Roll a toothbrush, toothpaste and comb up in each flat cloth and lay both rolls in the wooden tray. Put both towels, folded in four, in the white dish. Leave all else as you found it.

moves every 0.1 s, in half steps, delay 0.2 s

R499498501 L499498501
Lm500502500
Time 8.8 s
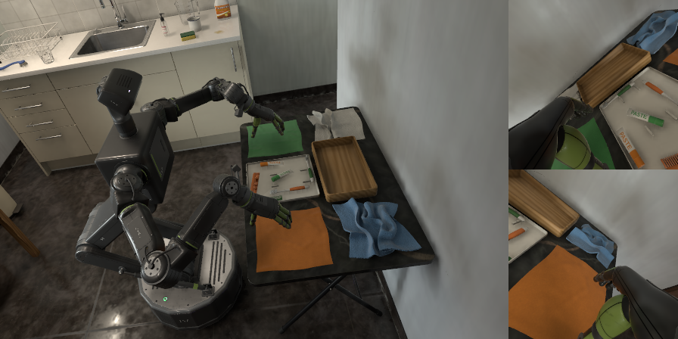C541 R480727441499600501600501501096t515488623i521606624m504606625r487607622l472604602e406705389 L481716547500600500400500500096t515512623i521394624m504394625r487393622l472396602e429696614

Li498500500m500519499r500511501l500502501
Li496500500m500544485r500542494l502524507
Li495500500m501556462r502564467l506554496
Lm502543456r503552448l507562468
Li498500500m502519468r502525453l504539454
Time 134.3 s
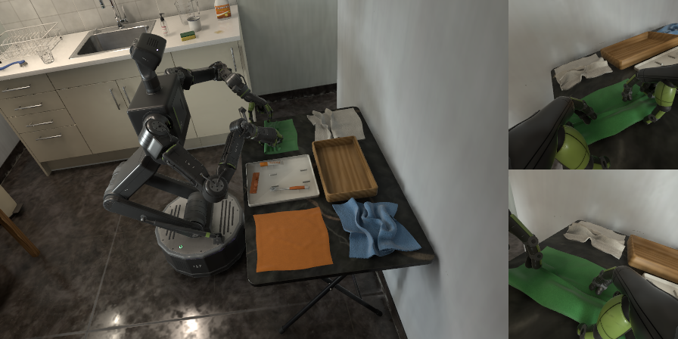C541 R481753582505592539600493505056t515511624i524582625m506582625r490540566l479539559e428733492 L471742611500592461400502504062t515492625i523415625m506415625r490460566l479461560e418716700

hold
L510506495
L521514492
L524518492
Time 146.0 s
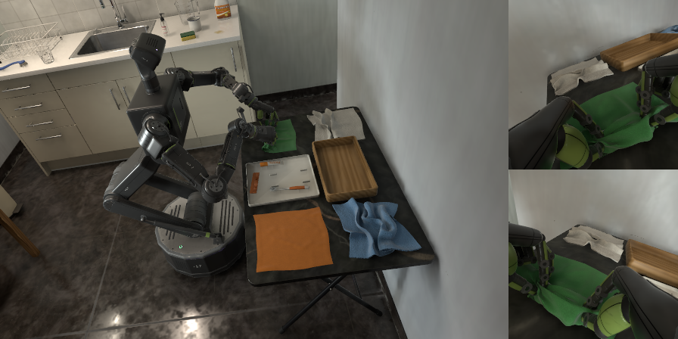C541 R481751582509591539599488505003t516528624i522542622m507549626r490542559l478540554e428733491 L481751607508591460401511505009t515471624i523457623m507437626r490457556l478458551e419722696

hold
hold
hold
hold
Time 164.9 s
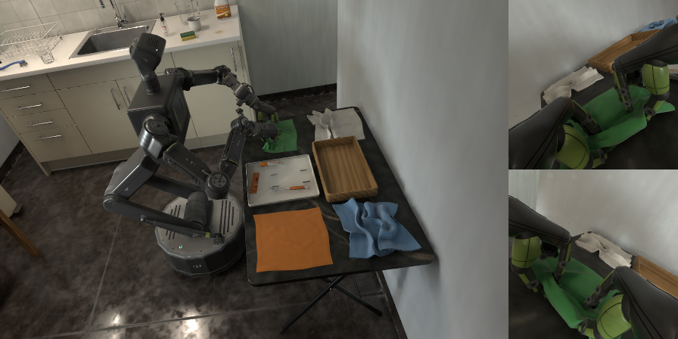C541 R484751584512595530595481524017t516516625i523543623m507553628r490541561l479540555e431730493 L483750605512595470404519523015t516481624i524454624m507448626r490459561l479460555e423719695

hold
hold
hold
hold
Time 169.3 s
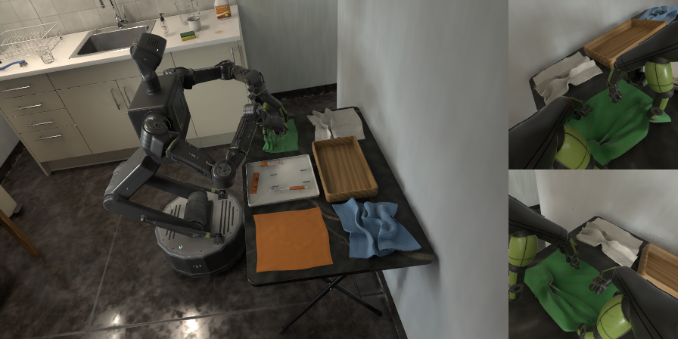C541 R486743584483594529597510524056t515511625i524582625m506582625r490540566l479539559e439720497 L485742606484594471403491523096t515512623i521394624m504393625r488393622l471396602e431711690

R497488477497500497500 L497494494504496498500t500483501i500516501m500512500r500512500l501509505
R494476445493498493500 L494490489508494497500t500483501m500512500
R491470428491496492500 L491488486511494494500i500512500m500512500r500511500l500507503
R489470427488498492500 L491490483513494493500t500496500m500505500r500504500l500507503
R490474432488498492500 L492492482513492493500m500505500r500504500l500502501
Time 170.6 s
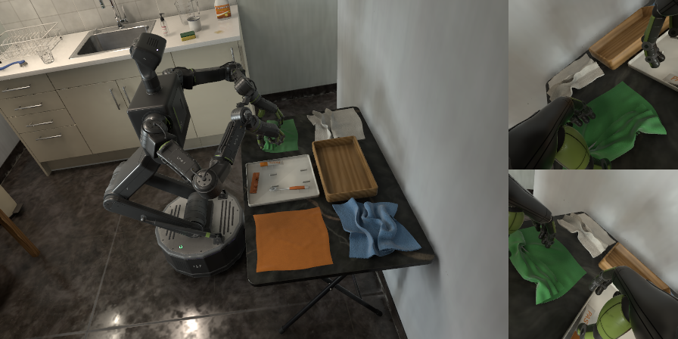C541 R482733551497600506595501531056t515511625i524582625m506582625r490540566l479539559e426710475 L483741595498600491400498506068t515495624i521412625m504411625r488411622l472410609e442708674

L497510483511492494500
L497510492508494497500
R499500501 L497512497
L499512501
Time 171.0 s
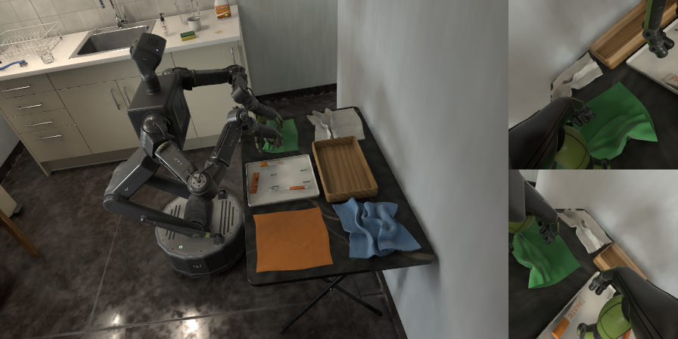C541 R481732546500600500594500535056t515511625i524582625m506582625r490540566l479539559e424709473 L482744590502600499400502500068t515495624i521412625m504411625r488411622l472410609e446708666

L499514501
L497516503
L497518503
L499518501
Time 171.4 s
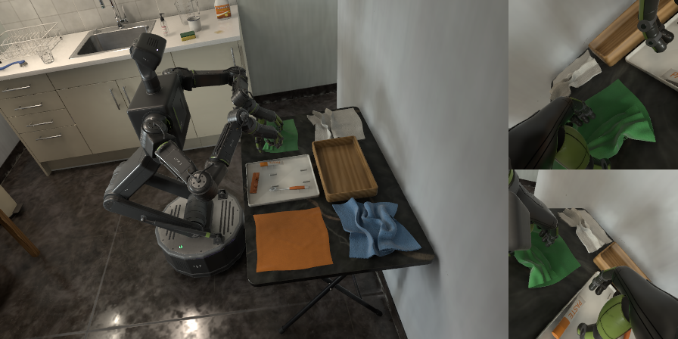C541 R481733546500600500594500535056t515511625i524582625m506582625r490540566l479539559e424709473 L482747590502600500400502499068t515495624i521412625m504411625r488411622l472410609e445710666

L499518501
L499514501
hold
hold
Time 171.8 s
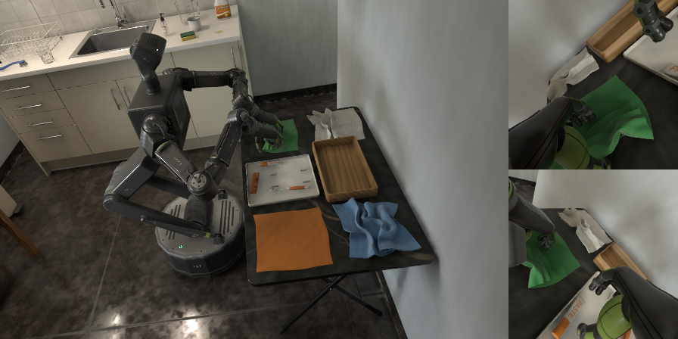C541 R481733546500600500594500535056t515511625i524582625m506582625r490540566l479539559e424709473 L482752590502600500400502499068t515495624i521412625m504411625r488411622l472410609e444712666

hold
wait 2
R497496503 L497498503
hold
R499498504
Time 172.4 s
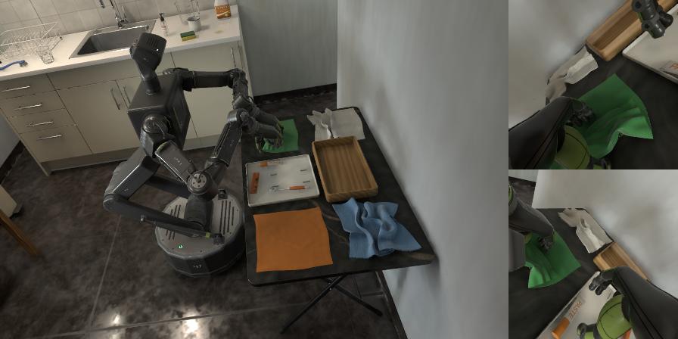C541 R481733546500600500594500535056t515511625i524582625m506582625r490540566l479539559e424709473 L482752590502600500400502499068t515495624i521412625m504411625r488411622l472410609e444713666

hold
hold
R497496480 Lt500498500i500502500m500502500r500502500l500502500
R495494462 Lt500488500i500512500m500512500r500511500l500512500
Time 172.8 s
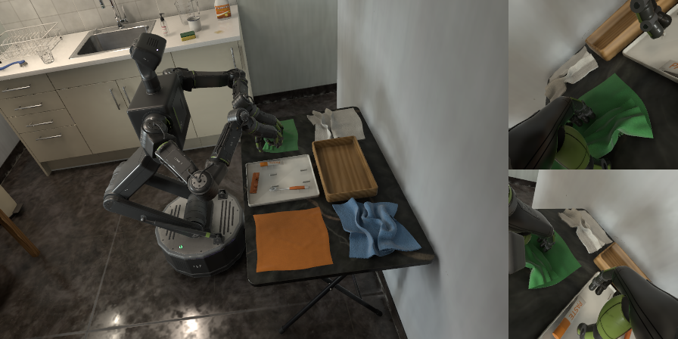C541 R481733546500600500594500535056t515511625i524582625m506582625r490540566l479539559e425709473 L482752590502600500400502499068t515495624i521412625m504411625r488411622l472410609e444713666

R493492455e465484467 Lm500512500r500511500
R493492455 Lt500499500i500502500m500503500r500506500l500504500
R492492456 Lt500495500i500502500m500501500r500506500l500503500
R493494458 Lt500494500i500502500m500501500r500505500l500504500
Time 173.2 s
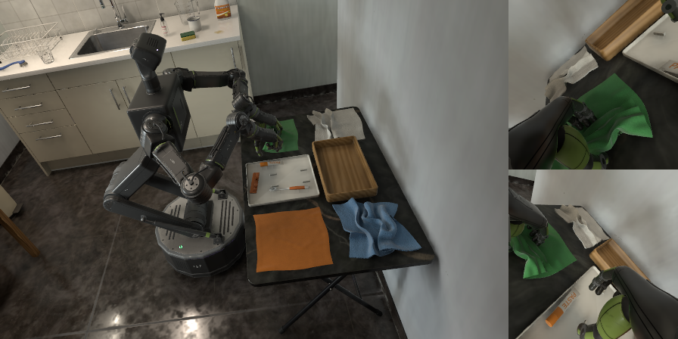C541 R481732537500600500594500534056t515511625i524582625m506582625r490540566l479539559e418707467 L482752590502600500400502499049t515486624i521422625m504422625r488421622l472421609e444713666

R494492456
R494492456 Lt500498500i500503500m500504500r500500499l501500500
R494494456 Lt500497500i500503500m500502500r500504500l500503500
R495494459 Lt500495499i500504499m500502499l500504500
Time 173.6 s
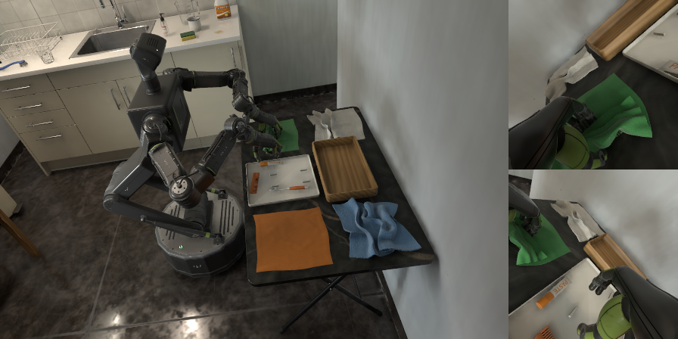C541 R479731527500600500594500535056t515511625i524582625m506582625r490540566l479539559e410704461 L482752590502600500400502499043t515481625i521423626m504423625r488425622l472424609e444713666

R495494476 Lr500505500
Lt500497500i500503500m500502500r500503500l500503500
Lt501500500i500501500
Lt500501500
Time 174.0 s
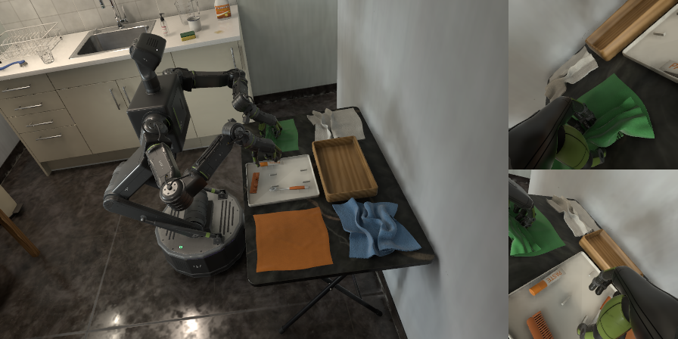C541 R479730521500600500594500535056t515511625i524582625m506582625r490540566l479539559e405703459 L482752590502600500400502499036t515477624i521427625m504425625r488430622l472428609e444713666

Li500501500m500501500r500502500l500502500
hold
hold
hold
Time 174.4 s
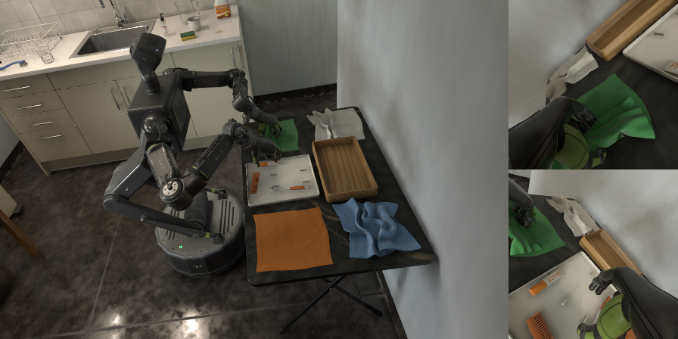C541 R479730521500600500594500534056t515511625i524582625m506582625r490540566l479539559e405703459 L482752590502600500400502499036t515478624i521428625m504427625r488432622l472430609e444713666

hold
hold
hold
hold
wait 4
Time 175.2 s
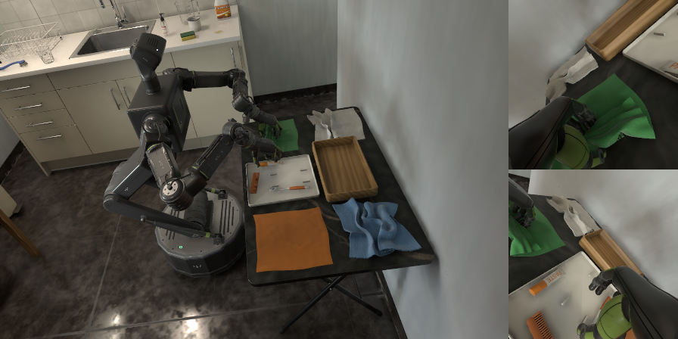C541 R479730521500600500594500534056t515511625i524582625m506582625r490540566l479539559e405703459 L482752590502600500400502499036t515478624i521428625m504427625r488432622l472430609e444713666

hold
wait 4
Lt500501500
hold
hold
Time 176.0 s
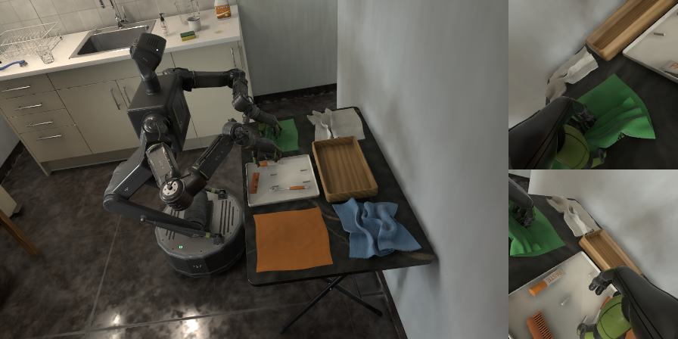C541 R479730521500600500594500534056t515511625i524582625m506582625r490540566l479539559e405703459 L482752590502600500400502499036t515478624i521428625m504427625r488432622l472430609e444713666

hold
hold
hold
hold
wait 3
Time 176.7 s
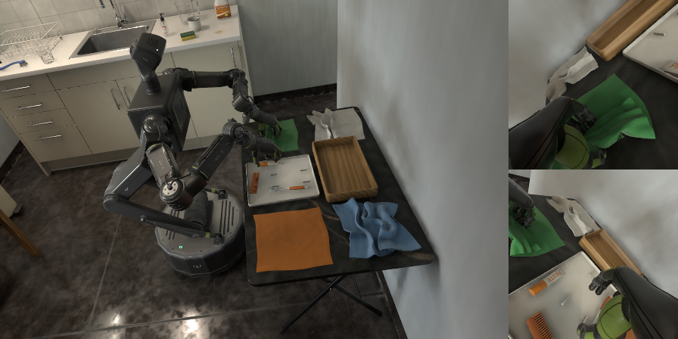C541 R479730521500600500594500534056t515511625i524582625m506582625r490540566l479539559e405703459 L482752590502600500400502499037t515479624i521428625m504427625r488432622l472430609e444713666

hold
hold
hold
hold
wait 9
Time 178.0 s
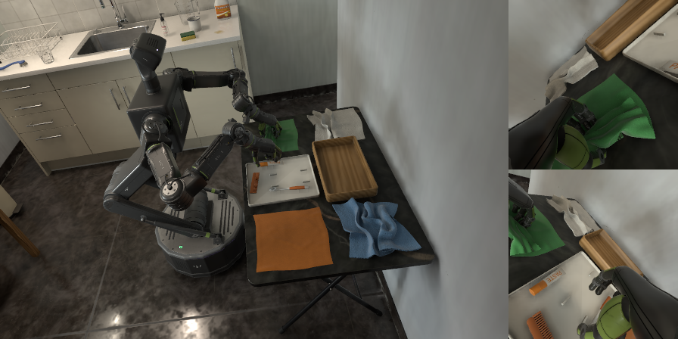C541 R479730521500600500594500534056t515511625i524582625m506582625r490540566l479539559e405703459 L482752590502600500400502499037t515479624i521428625m504427625r488432622l472430609e444713666

hold
hold
hold
hold
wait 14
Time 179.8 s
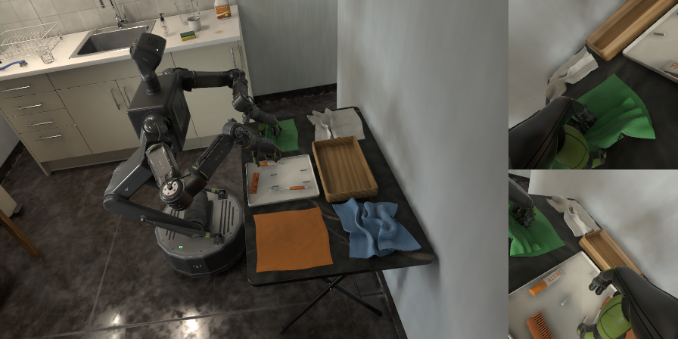C541 R479730521500600500594500534056t515511625i524582625m506582625r490540566l479539559e405703459 L482752590502600500400502499037t515479624i521428625m504427625r488432622l472430609e444713666

hold
hold
hold
hold
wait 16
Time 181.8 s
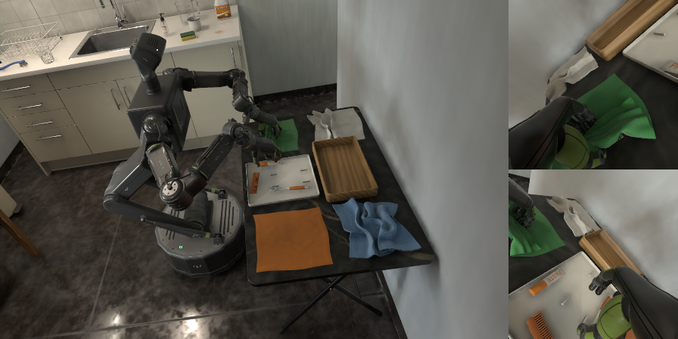C541 R479730521500600500594500534056t515511625i524582625m506582625r490540566l479539559e405703459 L482752590502600500400502499037t515479624i521428625m504427625r488432622l472430609e444713666

Lt500495500i500502500m500501500
Lt500494500
Li500502500
Lt501495500i500503500m500502500r500502500l500501500
L499498501499500507500i500504500m500503500l500502500
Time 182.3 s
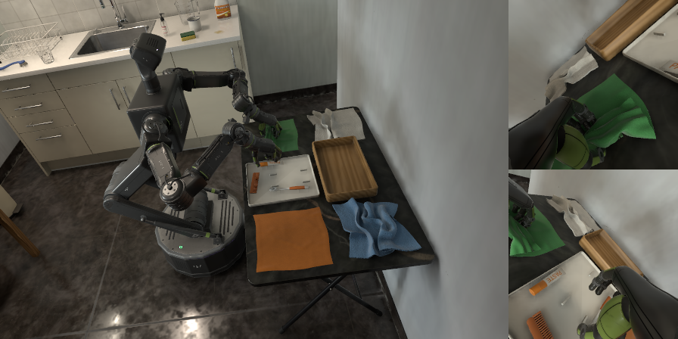C541 R479730521500600500594500534056t515511625i524582625m506582625r490540566l479539559e405703459 L482752590502600500400502499032t515475624i521429625m504427625r488432622l472430609e444713666

L500498503501500520500t500496499r500503500
L501494501501500528500m500502500r500503500l500503500e508484491
L501490501500500533500t500499500m500502500r500503500
L500488500500500533500m500501500
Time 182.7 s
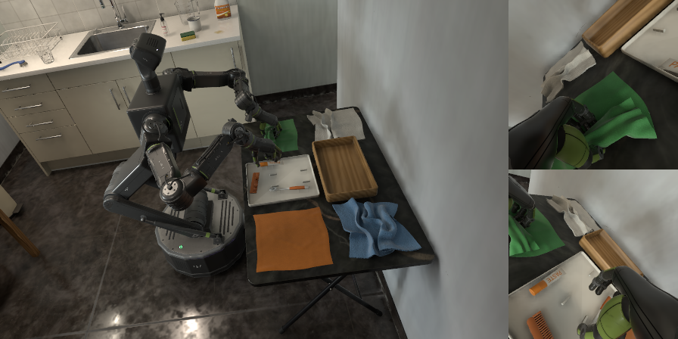C541 R479730521500600500594500534056t515511625i524582625m506582625r490540566l479539559e405703459 L482752590489599500401489499026t515472624i521432625m504430625r488434622l472432609e445711665

L499488501498500531500t500501501l501501500
L499488501498500531500i500501500r500502499l501501500
L499490501500500533500m500501500l500502500
L497492503501500534500r500502500
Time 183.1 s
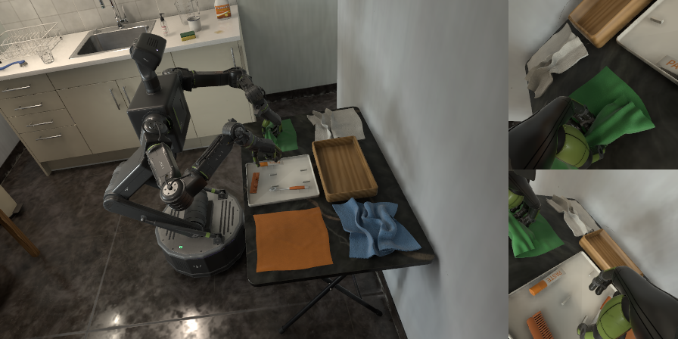C541 R479730521500600500594500534056t515511625i524582625m506582625r490540566l479539559e405703459 L481750590465594500406465499026t515473625i521432625m504431625r488436622l473434609e447709661

L497492503500500535500i500502500
L499492501500500535500m500501500r500502500
L497494500500500533500e509486470
L496496502500500533500t500499500l501501500e510478471
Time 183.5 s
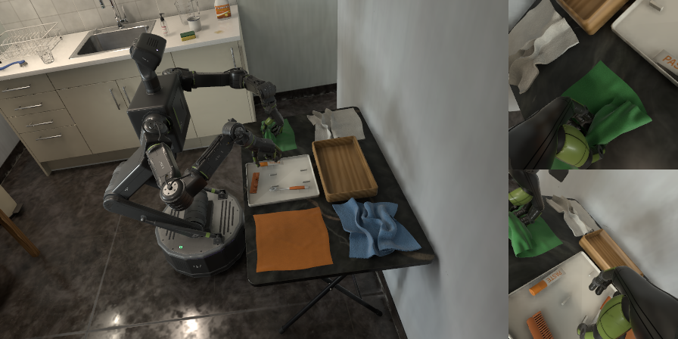C541 R479730521500600500594500534056t515511625i524582625m506582625r490540566l479539559e405703459 L480748590441581500419441500025t515473625i521434626m504432625r488438622l472436609e449708655

L497496503500500535500r500501500e509478467
L497496503500500535500t500499500m500501500e509480462
L497498503501500534500t500504500i500496500m500497500r500493500l500492500e507480457
L497500503501500534500r500493500l500492500e504482452
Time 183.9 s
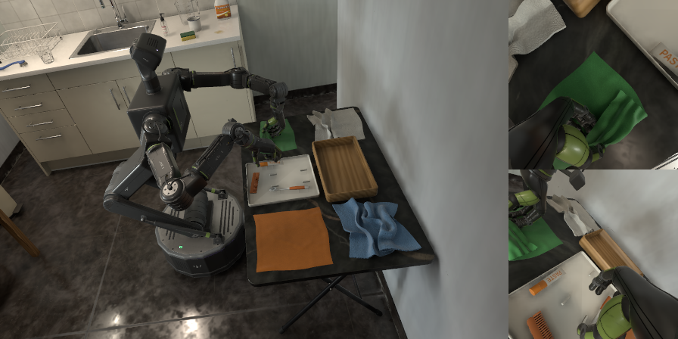C541 R479730521500600500594500534056t515511625i524582625m506582625r490540566l479539559e405703459 L479747590422562500438422500024t515472625i521434626m504433625r488439622l473437609e451703648

L497498500500498533500i500496500r500493500l500492500e504484446
L496498502498498526500r500495500l500496500
L497498503499500513500
hold
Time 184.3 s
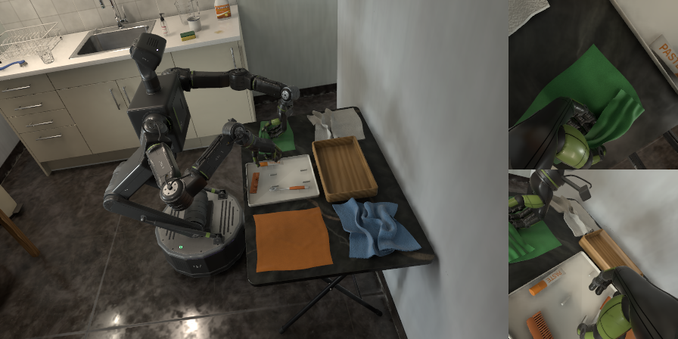C541 R479730521500600500594500534056t515511625i524582625m506582625r490540566l479539559e405703459 L478746590409542499458409500031t515476625i521430626m504430625r488431622l473428609e451701638

hold
hold
hold
hold
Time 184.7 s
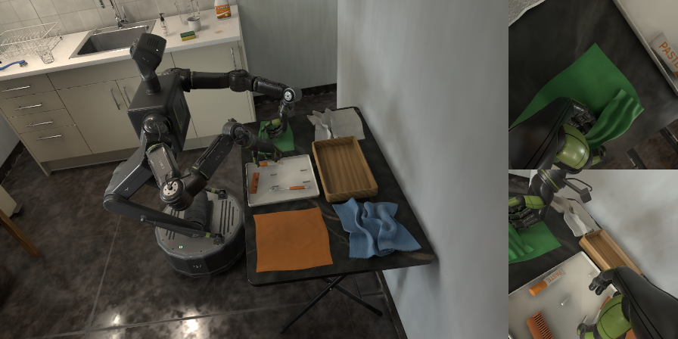C541 R479730521500600500594500534056t515511625i524582625m506582625r490540566l479539559e405703459 L478746590409541499459409500032t515476625i521430626m504430625r488429622l473427609e451701637

hold
L496500502t500494500i500506500m500505500r500505500l500505500
L496502502
L496504502t500494500i500506500r500505500l500505500
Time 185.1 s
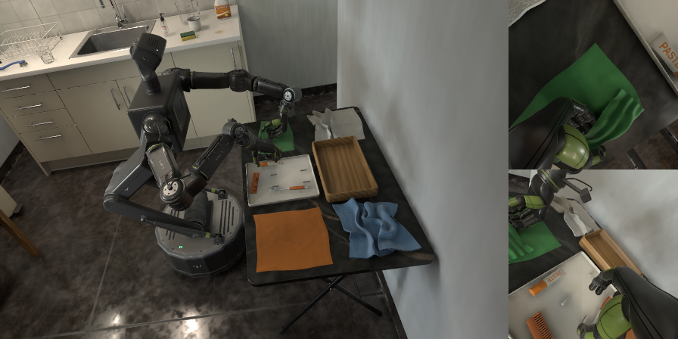C541 R479730521500600500594500534056t515511625i524582625m506582625r490540566l479539559e405703459 L478746590409541499459409500030t515476625i521430626m504431625r488430622l473428609e451701637

L494504500t500495500i500506500m500505500r500505500l500505500
L493504502t500496500i500506500m500505500r500505500l500505500
L494504503t500495500i500506500r500505500l500505500
Lt500495500i500506500m500505500r500505500l500505500
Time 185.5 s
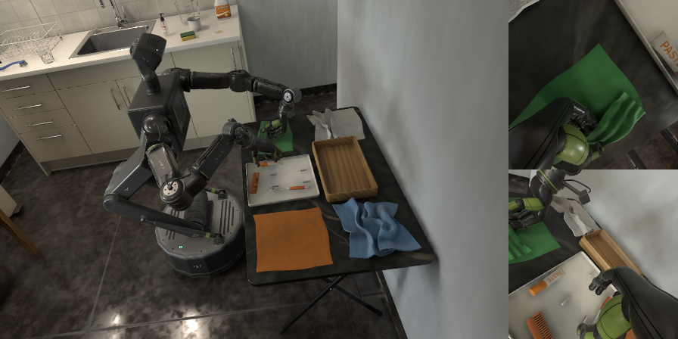C541 R479730521500600500594500534056t515511625i524582625m506582625r490540566l479539559e405703459 L477747590409541499459409500015t515468625i521439626m504438625r488437622l472435609e451701638

L496502502t500495500i500506500m500504501r500505500l500505500
Lt500495500i500506500m500504501r500505500l500505500
Lt499495500i500507500m500505500r500505500l500506500
Lt499495500i500507499m500506500r500505500l500506500
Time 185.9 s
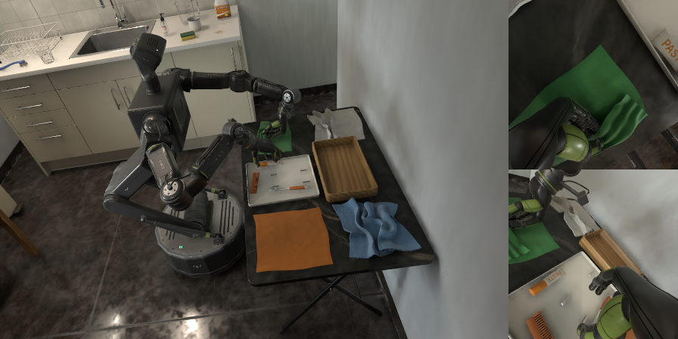C541 R479730521500600500594500534056t515511625i524582625m506582625r490540566l479539559e405703459 L477748590409541499459409500003t516463625i521446626m504443626r488443622l472441609e451702639

Lt500494499i500506498m500506499r500505500l500506500
Lt500493499m500506499r500506500l501506500
Li500503499m500504499r500506500
Lt501493497i499505498m500501499
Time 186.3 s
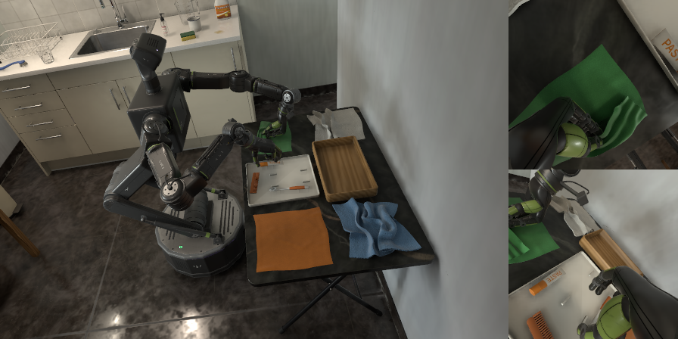C541 R479730521500600500594500534056t515511625i524582625m506582625r490540566l479539559e405703459 L477748590409541499459409500000t515461625i522449626m504449626r488449622l472448610e451702639

Lt501488496i499508497m500503498
Lt501487495i498510497
hold
hold
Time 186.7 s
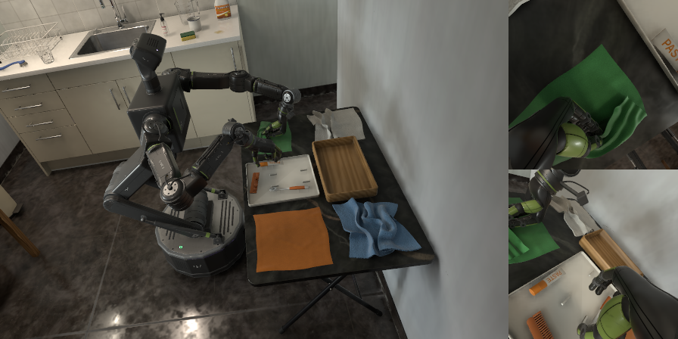C541 R479730521500600500594500534056t515511625i524582625m506582625r490540566l479539559e405703459 L477748590409541499459409500000t515460625i522448626m504450625r488453622l473451609e451702639

hold
hold
hold
hold
L497486503500500489500e503482523
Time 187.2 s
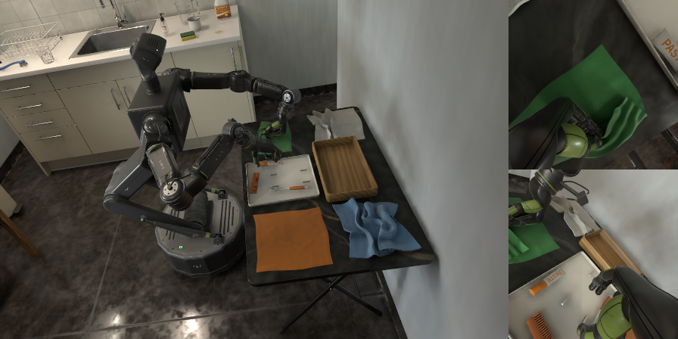C541 R479730521500600500594500534056t515511625i524582625m506582625r490540566l479539559e405703459 L477748590409541499459409500000t514460625i521450626m504450625r488453622l473451609e451702639

L497474503501500479500e501462545
L493470504501500476500
L492472503501500476500
L492474503498500476500
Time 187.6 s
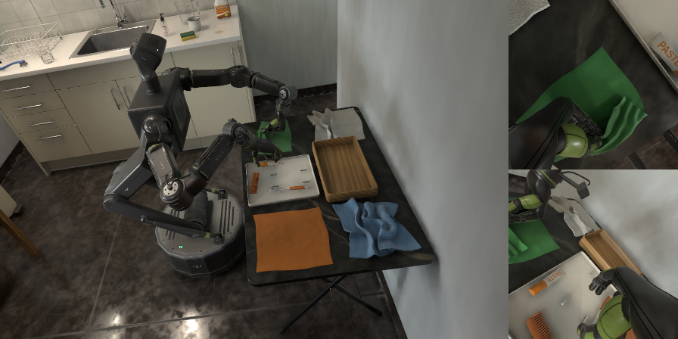C541 R479730521500600500594500534056t515511625i524582625m506582625r490540566l479539559e405703459 L476744590414552500448414500000t514460625i521450626m504450625r488453622l473451609e452696646

L490474505499500475500
L486474506501500473500
L482474505499500469500
L475476504499500466500
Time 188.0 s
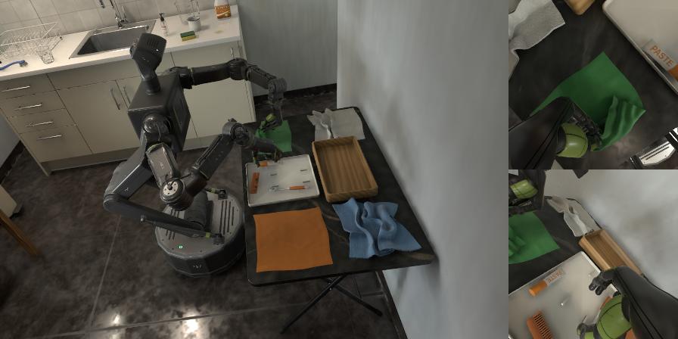C541 R479730521500600500594500534056t515511625i524582625m506582625r490540566l479539559e405703459 L475740591426568500432426500000t514460625i521450626m504450625r488453622l473451609e451692655

L468476502500500467500
L465480502500500467500
L466486504499500469500e488476533
L468492502499500469500
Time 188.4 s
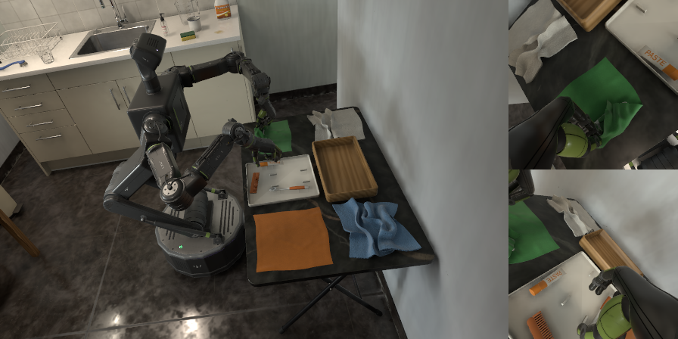C541 R479730521500600500594500534056t515511625i524582625m506582625r490540566l479539559e405703459 L469736591446584500416446500000t514460625i521450626m504450625r488453622l473451609e448688664

L468496502501500470500
L469500504501500470500
L470502502501500470500
L470506502501500470500
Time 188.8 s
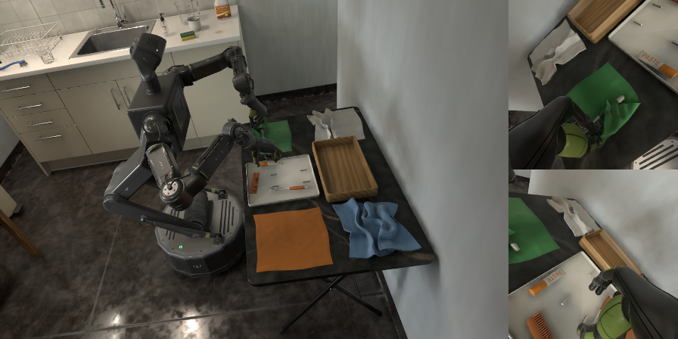C541 R479730521500600500594500534056t515511625i524582625m506582625r490540566l479539559e405703459 L463736592467594500406467500000t514460625i521450626m504450625r488453622l473451609e446684669

L470508502501500473500
L480506503499500483500
hold
L499500501
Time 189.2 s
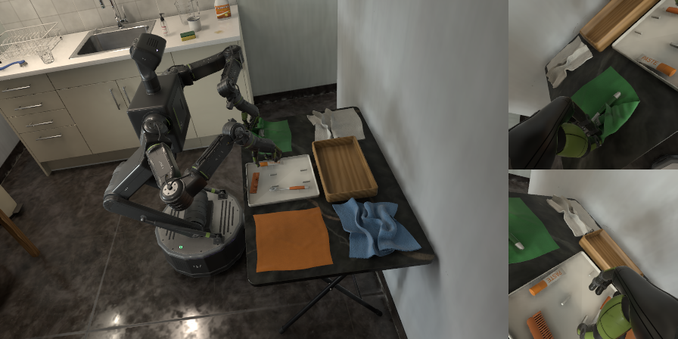C541 R479730521500600500594500534056t515511625i524582625m506582625r490540566l479539559e405703459 L459738592486599500401486499000t514460625i521450626m504450625r488453622l473451609e446684669

hold
hold
hold
hold
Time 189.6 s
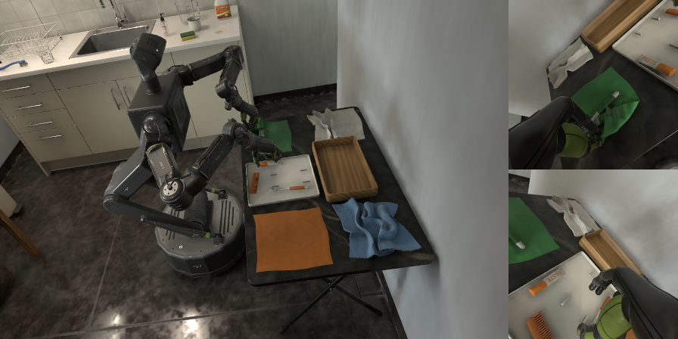C541 R479730521500600500594500534056t515511625i524582625m506582625r490540566l479539559e405703459 L459738592486599500401486499000t514460625i521450626m504450625r488453622l473451609e446684669

hold
hold
hold
hold
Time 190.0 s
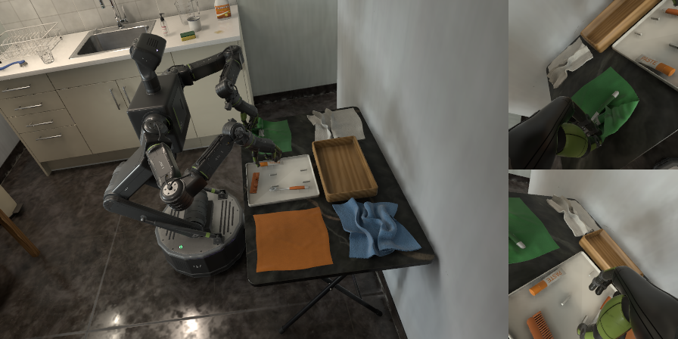C541 R479730521500600500594500534056t515511625i524582625m506582625r490540566l479539559e405703459 L459738592486599500401486499000t514460625i521450626m504450625r488453622l473451609e446684669

hold
hold
hold
hold
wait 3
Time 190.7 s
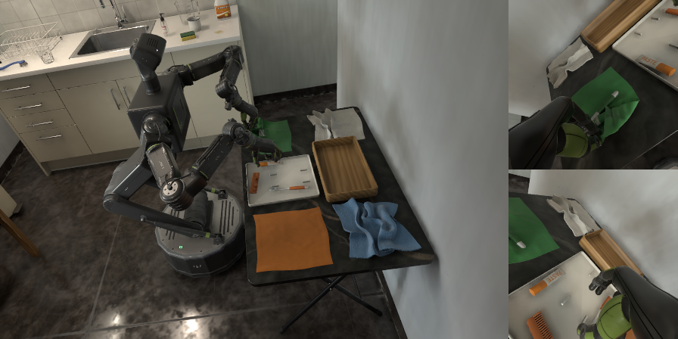C541 R479730521500600500594500534056t515511625i524582625m506582625r490540566l479539559e405703459 L459738592486599500401486499000t514460625i521450626m504450625r488453622l473451609e446684669

hold
hold
hold
hold
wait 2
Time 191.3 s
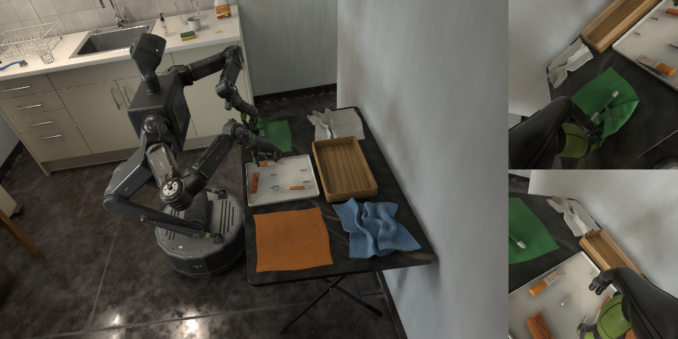C541 R479730521500600500594500534056t515511625i524582625m506582625r490540566l479539559e405703459 L459738592486599500401486499000t514460625i521450626m504450625r488453622l473451609e446684669

hold
hold
hold
hold
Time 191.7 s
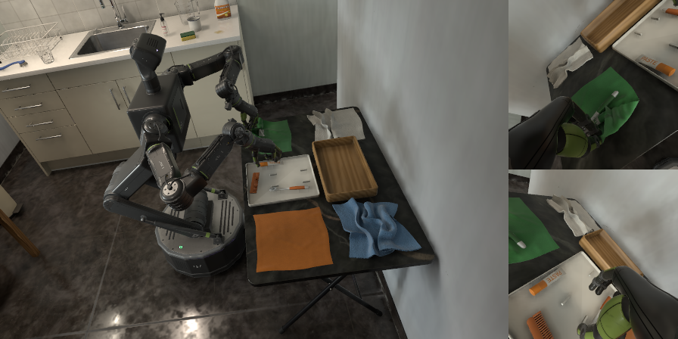C541 R479730521500600500594500534056t515511625i524582625m506582625r490540566l479539559e405703459 L459738592486599500401486499000t514460625i521450626m504450625r488453622l473451609e446684669

hold
hold
hold
hold
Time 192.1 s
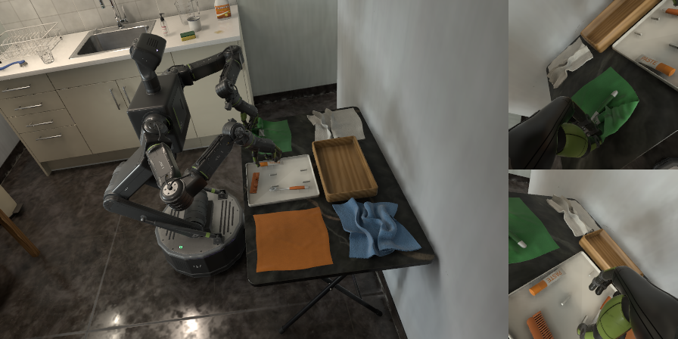C541 R479730521500600500594500534056t515511625i524582625m506582625r490540566l479539559e405703459 L459738592486599500401486499000t514460625i521450626m504450625r488453622l473451609e446684669

hold
hold
hold
hold
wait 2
